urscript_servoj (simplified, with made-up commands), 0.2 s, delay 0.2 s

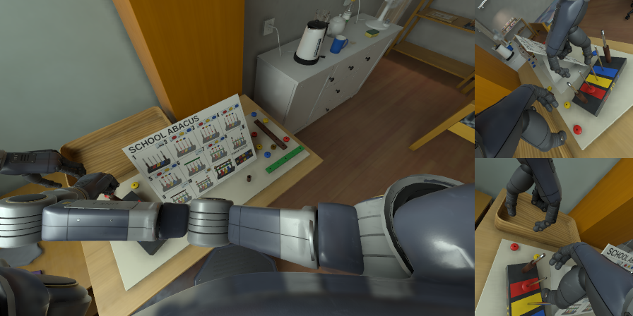R joints -65 63 -22 43 -17 -94 74, 351 331 190, 1 1 -100, 100 3 1, 45, tips 15 17 124, 24 77 126, 6 77 125, -10 40 61, -22 40 55. L joints 70 60 -47 66 82 -111 -86, 425 448 202, 0 0 -100, -25 97 0, 46, tips 15 -16 124, 24 -77 125, 6 -77 125, -10 -40 66, -22 -39 60. Torso joints 622. Base. Head -11 57. Camera 101 -10 689, 53 -11 -84, -20 -98 0
right: servoj([-1.1423, 1.1029, -0.3850, 0.7465, -0.2905, -1.6330, 1.2842])
right: rq_move(136)
right: set_thumb([0.015, 0.017, 0.124])
right: set_index([0.024, 0.077, 0.126])
right: set_middle([0.006, 0.077, 0.125])
right: set_ring([-0.010, 0.040, 0.061])
right: set_little([-0.022, 0.040, 0.055])
left: servoj([1.2288, 1.0401, -0.8235, 1.1517, 1.4227, -1.9439, -1.5077])
left: rq_move(133)
left: set_thumb([0.015, -0.016, 0.124])
left: set_index([0.024, -0.077, 0.125])
left: set_middle([0.006, -0.077, 0.125])
left: set_ring([-0.010, -0.040, 0.066])
left: set_little([-0.022, -0.039, 0.060])
set_torso([0.622])
set_base([0.000, 0.000, 0.0000])
set_head([-0.1992, 1.0012])

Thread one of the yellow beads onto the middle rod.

right: servoj([-0.9872, 0.8856, -0.4133, 1.2964, -0.3045, -1.8727, 1.0860])
right: rq_move(134)
right: set_ring([-0.010, 0.040, 0.064])
right: set_little([-0.022, 0.040, 0.059])
left: servoj([1.1903, 0.9429, -1.0020, 1.1543, 1.4188, -1.7520, -1.5402])
left: set_thumb([0.015, -0.017, 0.124])
left: set_ring([-0.010, -0.039, 0.066])
left: set_little([-0.021, -0.038, 0.060])
set_base([0.000, 0.000, 0.0001])
set_head([-0.2020, 1.0013])
